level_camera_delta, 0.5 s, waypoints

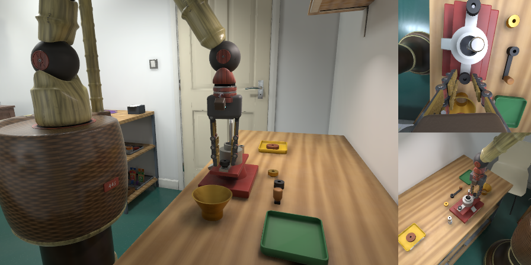R 68 238 675, 0 100 0, 98 0 -20, 34. Base. Camera 346, -1 23 97, 100 3 0

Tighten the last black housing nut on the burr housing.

R500500500500500500480 B500500500
